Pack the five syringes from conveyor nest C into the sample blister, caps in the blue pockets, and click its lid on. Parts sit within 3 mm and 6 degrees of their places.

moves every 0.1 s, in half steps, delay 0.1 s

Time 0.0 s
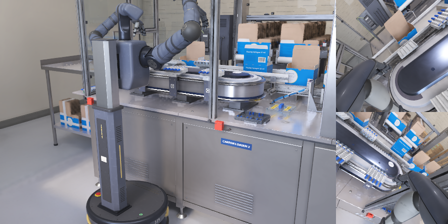C517 R539523736500600500563500578096t515488623i521606624m504606625r487607622l472604602e526522652 L447539894500600500437500422096t515512623i521394624m504394625r487393622l472396602e371540858

hold
B495500500
B484500500
B475500500
B475500500
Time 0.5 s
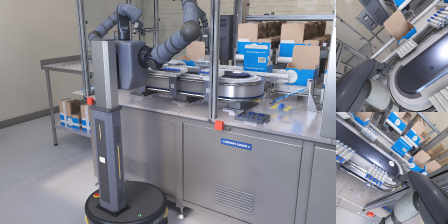C517 R537523733500600499563501578096t515488623i521606624m504606625r487607622l472604602e525522649 L445539892500600499437499422096t515512623i521394624m504394625r487393622l472396602e369540856

B485500500
B493500496
B492500487
B485500475
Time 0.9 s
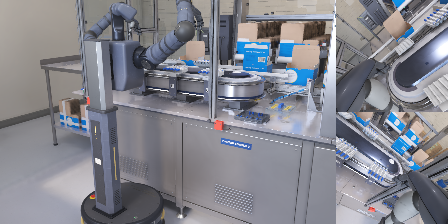C517 R532523726500600500563500577096t515488623i521606624m504606625r487607622l472604602e520522643 L441538885500600500437500423096t515512623i521394624m504394625r487393622l472396602e365540850

R496498491 L498496493 B478501464
L491488481 B472501454
L495492486 B466502446
B461502438
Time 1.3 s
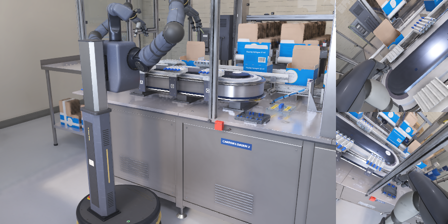C517 R525523705500600500572500569096t515488623i521606624m504606625r487607622l472604602e505522627 L453538874500600500428500430096t515512623i521394624m504394625r487393622l472396602e372540849

B458503432
L499500502 B455503428
B452503425
R493498494 B451504423
